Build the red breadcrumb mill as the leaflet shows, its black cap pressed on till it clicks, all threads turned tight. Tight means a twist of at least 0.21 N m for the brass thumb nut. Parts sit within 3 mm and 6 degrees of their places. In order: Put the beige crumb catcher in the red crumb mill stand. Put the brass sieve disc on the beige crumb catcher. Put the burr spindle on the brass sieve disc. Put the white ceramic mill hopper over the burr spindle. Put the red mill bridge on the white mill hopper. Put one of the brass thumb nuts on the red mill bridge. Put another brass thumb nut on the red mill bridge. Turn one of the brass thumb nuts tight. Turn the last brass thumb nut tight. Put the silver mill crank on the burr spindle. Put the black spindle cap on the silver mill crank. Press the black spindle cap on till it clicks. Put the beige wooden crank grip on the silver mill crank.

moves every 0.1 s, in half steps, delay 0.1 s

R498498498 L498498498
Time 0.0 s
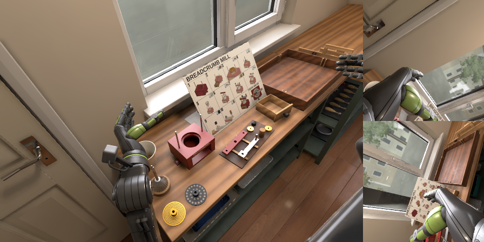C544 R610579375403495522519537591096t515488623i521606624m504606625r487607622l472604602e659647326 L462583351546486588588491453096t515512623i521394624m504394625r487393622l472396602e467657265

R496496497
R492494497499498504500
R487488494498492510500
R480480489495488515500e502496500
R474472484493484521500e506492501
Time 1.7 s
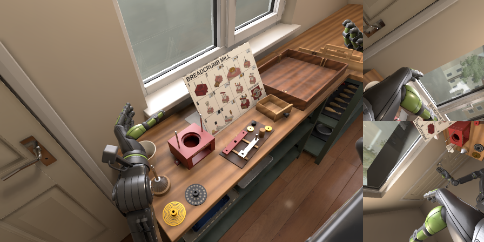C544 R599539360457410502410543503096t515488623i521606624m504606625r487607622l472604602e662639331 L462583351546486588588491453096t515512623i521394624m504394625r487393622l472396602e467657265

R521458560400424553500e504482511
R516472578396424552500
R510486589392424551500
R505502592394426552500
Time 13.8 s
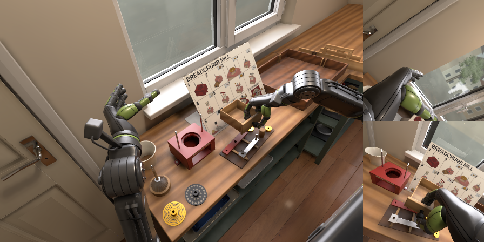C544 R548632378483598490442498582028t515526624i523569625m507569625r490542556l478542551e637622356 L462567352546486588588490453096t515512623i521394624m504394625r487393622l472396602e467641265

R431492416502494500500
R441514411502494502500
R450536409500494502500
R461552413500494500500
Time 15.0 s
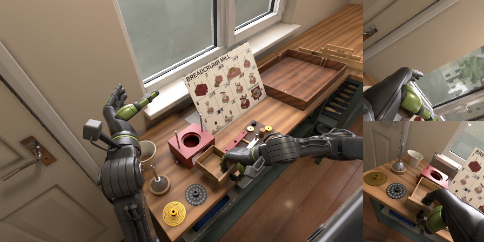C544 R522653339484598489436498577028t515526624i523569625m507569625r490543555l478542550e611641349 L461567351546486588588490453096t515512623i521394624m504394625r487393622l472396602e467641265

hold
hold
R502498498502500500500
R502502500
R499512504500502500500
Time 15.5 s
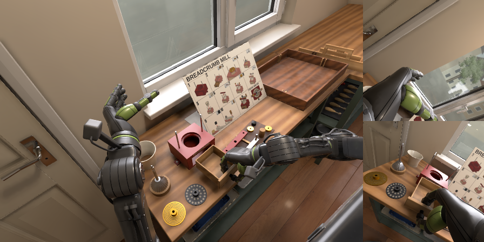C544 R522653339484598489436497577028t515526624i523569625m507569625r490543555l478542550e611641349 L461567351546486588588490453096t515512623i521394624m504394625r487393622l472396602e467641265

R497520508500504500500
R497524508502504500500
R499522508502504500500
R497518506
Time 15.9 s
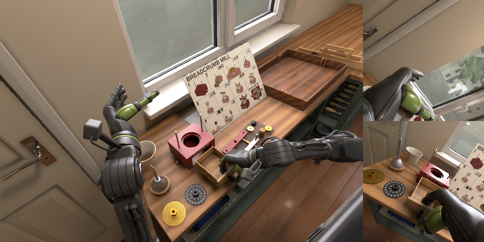C544 R522658341484598490438497578028t515526624i523569625m507569625r490543555l478542550e613642348 L461567351546486588588490453096t515512623i521394624m504394625r487393622l472396602e467641265

R497512504
hold
hold
hold
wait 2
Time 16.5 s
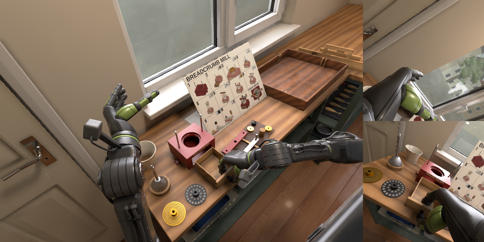C544 R521661342484598490438497579028t515526624i523569625m507569625r490543555l478542550e613642347 L461567351546486588588490453096t515512623i521394624m504394625r487393622l472396602e467641265

R504498501
hold
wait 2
R498496500
R496496501502502498500
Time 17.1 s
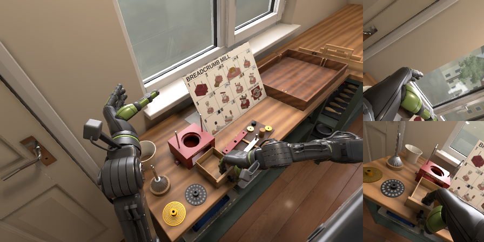C544 R521661342484598490438497579028t515526624i523569625m507569625r490543555l478542550e614642347 L461567351546486588588490453096t515512623i521394624m504394625r487393622l472396602e467641265

R495496503505504497500
R495498505
R495498507
R495498507t503519495m499490496
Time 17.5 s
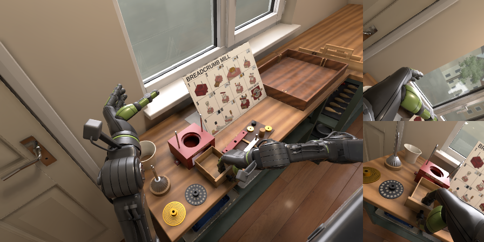C544 R520661343485599492440497580028t515526624i523569625m507569625r490543555l478542550e611642347 L461567351546486588588490453096t515512623i521394624m504394625r487393622l472396602e467641265

R495498505
R495498505
R495496507
R494496509
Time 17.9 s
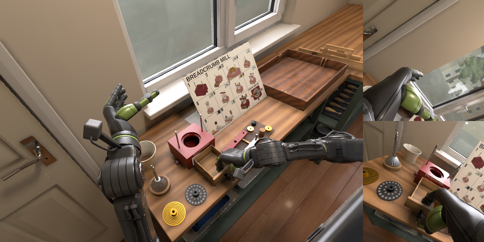C544 R519661345485599492439497580028t515526624i523568625m506569624r490543555l478542550e611642347 L461567351546486588588490453096t515512623i521394624m504394625r487393622l472396602e467641265

R502498498
R503498496t503522494i500492498m500493498
hold
hold
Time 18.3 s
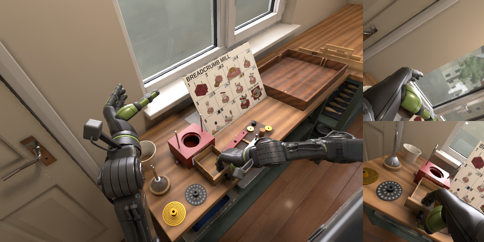C544 R519661345485599492439497580028t516525624i524567625m506567624r490543555l478542550e611642347 L461567351546486588588490453096t515512623i521394624m504394625r487393622l472396602e467641265

hold
hold
R509492491500498498500
R515490484500496498500
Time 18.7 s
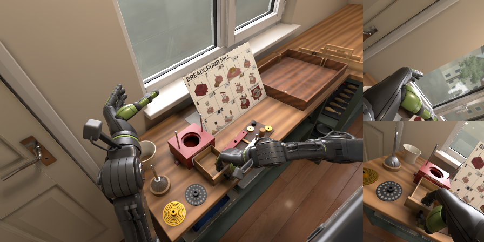C544 R519661345485599492440497580028t516525624i524568625m506568625r490543555l478542550e610642347 L461567351546486588588490453096t515512623i521394624m504394625r487393622l472396602e467641265

R512494486502494498500
R509500491
R505500495
hold
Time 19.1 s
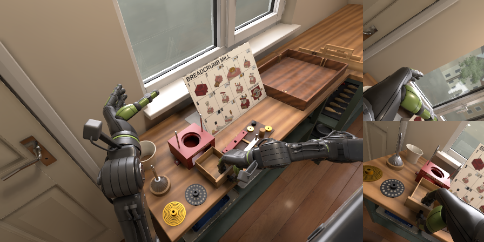C544 R521660342487599493437497578028t516525624i524568625m506568625r490543555l478542550e612642347 L461567351546486588588490453096t515512623i521394624m504394625r487393622l472396602e467641265

Rt501521494i498490497
hold
R502498500
R499498504500500502500
R497500506499500504500
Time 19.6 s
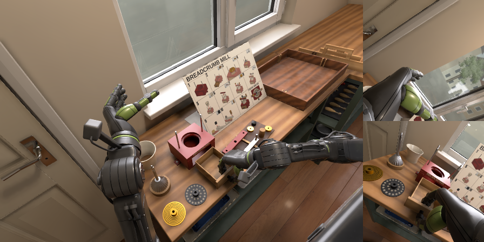C544 R521660342487599493437497578028t516525624i524568625m506568625r490543555l478542550e612642347 L461567351546486588588490453096t515512623i521394624m504394625r487393622l472396602e467641265

R497500508
R497500508
R495498507
R495496507
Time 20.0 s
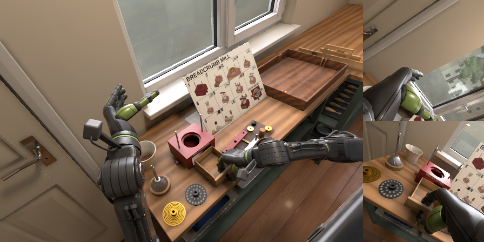C544 R520661344485599492437497578028t516525624i524568625m506568625r490543555l478542550e612642347 L461567351546486588588490453096t515512623i521394624m504394625r487393622l472396602e467641265

R495496507
R495498505
R495498505
R502498498
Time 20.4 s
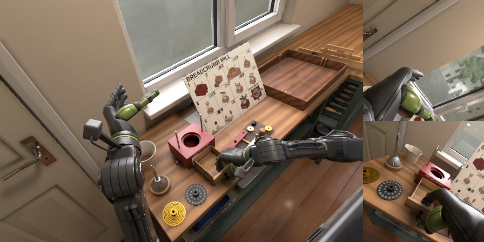C544 R519661345485599492437497577028t516525624i523567625m506568625r490543555l478542550e611642348 L461567351546486588588491453096t515512623i521394624m504394625r487393622l472396602e467641265

hold
hold
Rt500521494
R502496498
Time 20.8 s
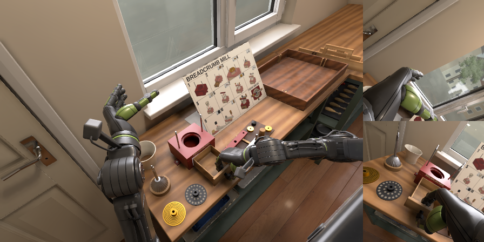C544 R519661345485599492437497578028t516525624i524568625m506568625r490543555l478542550e612642348 L461567352546486588588490453096t515512623i521394624m504394625r487393622l472396602e467641265

hold
R503496496
R508494489
R513492482
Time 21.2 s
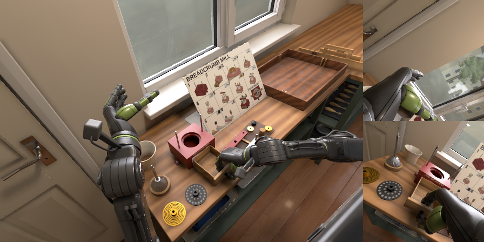C544 R519660345485599492437497578028t514525624i524568625m506568625r490543555l478542550e612642348 L461567351546486588588490453096t515512623i521394624m504394625r487393622l472396602e467641265

R513494484502502498500
R508498489
hold
hold
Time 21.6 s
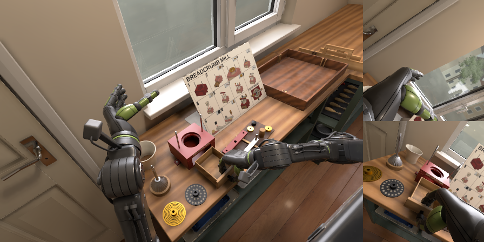C544 R521660342486599493438496578028t514525624i524568625m506568625r490543555l478542550e612642347 L461567351546486588588490453096t515512623i521394624m504394625r487393622l472396602e467641265

hold
R500500500498500500500
R497500504498504502500t503521494
R497500506497504504500
R497500506
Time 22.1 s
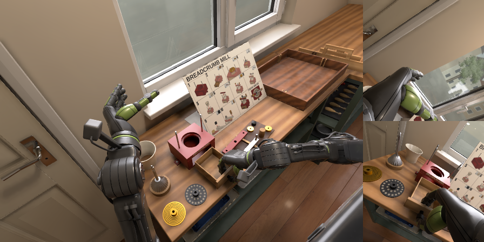C544 R521660343486599492439497579028t514525624i524568625m506568625r490543555l478542550e612643346 L461567351546486588588490453096t515512623i521394624m504394625r487393622l472396602e467641265

R495498507
R495496507
R495496507
R495498507
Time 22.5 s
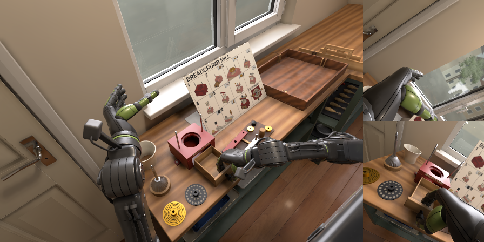C544 R520661344485598491439497579028t515525624i524568625m506568625r490543555l478542550e611642347 L461567351546486588588490453096t515512623i521394624m504394625r487393622l472396602e467641265

R495498507
R502498498
hold
hold
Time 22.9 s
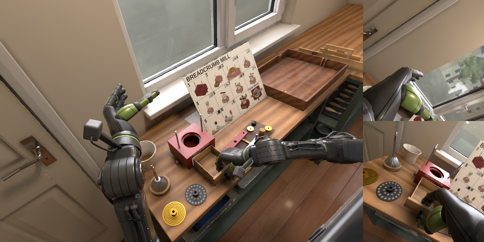C544 R519661345485598491439497579028t515525624i523567625m506568625r490543555l478542550e611642347 L461567351546486588588491453096t515512623i521394624m504394625r487393622l472396602e467641265

hold
hold
hold
R500496498
R503494496
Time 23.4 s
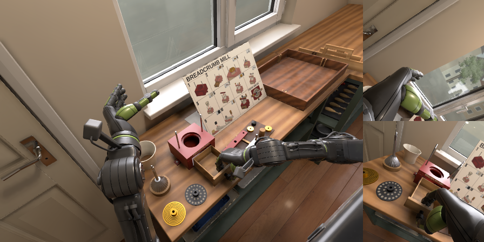C544 R519661345485598491439497579028t515525624i523568625m506568625r490543555l478542550e611642347 L461567351546486588588490453096t515512623i521394624m504394625r487393622l472396602e467641265

R505492495
hold
hold
R500496498
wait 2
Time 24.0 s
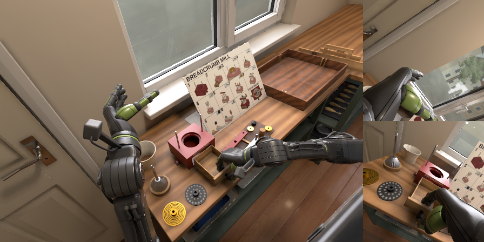C544 R519660344485598491439497579028t515525624i524568625m506568625r490543555l478542550e611642347 L461567351546486588588490453096t515512623i521394624m504394625r487393622l472396602e467641265

R500498500502500502500
R498498502
R495500503
R495498507
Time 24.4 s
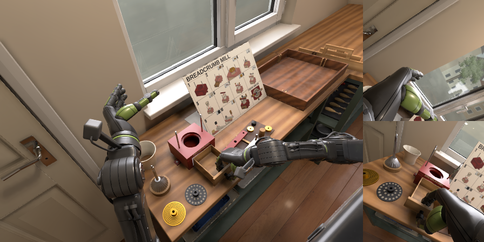C544 R519660345484598492439496579028t515525624i524568625m506568625r490543555l478542550e611642347 L461567351546486588588490453096t515512623i521394624m504394625r487393622l472396602e467641265

R495498507
R495498507
R495498507
R497498506
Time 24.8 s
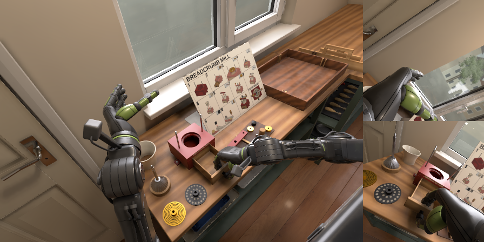C544 R517660347484598492439497579028t515525624i524568625m506568625r490543555l478542550e610642347 L461567351546486588588490453096t515512623i521394624m504394625r487393622l472396602e467641265

R497498506
R497498506
hold
hold
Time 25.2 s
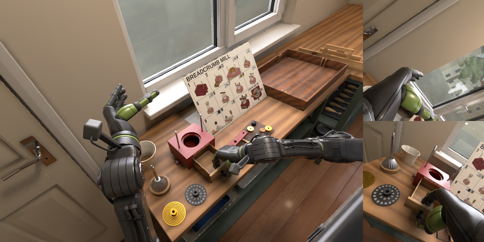C544 R516660348484598492439496579028t515525624i524568625m506568625r490543555l478542550e609642348 L461567351546486588588490453096t515512623i521394624m504394625r487393622l472396602e467641265

hold
R492498509500498500500
R484498522
R479496529t501520494m499492497
R477496531502500500500
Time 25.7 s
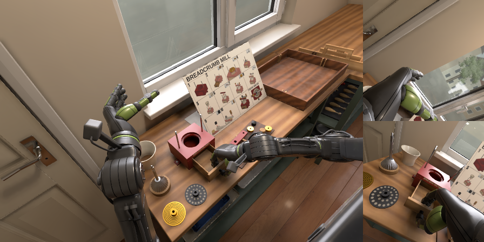C544 R514660350484598492438497579028t515525624i524568625m506568625r490543555l478542550e608641348 L461567351546486588588490453096t515512623i521394624m504394625r487393622l472396602e467641265

R479498527
R482496521
R492496511
hold
